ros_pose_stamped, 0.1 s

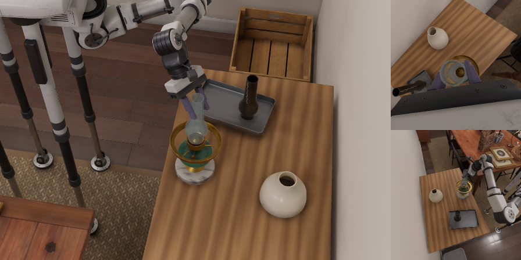R 618 -317 314, 44 -39 -81, -66 -75 0, 40. Camera 656 -1357 1595, -3 60 -80, 100 7 2
pose: {position: {x: 0.6182, y: -0.3166, z: 0.3139}, orientation: {x: 0.890, y: -0.336, z: 0.289, w: 0.109}}
gripper: {position: 0.0404}

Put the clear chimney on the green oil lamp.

pose: {position: {x: 0.6175, y: -0.3160, z: 0.3049}, orientation: {x: 0.890, y: -0.336, z: 0.289, w: 0.109}}
gripper: {position: 0.0320}
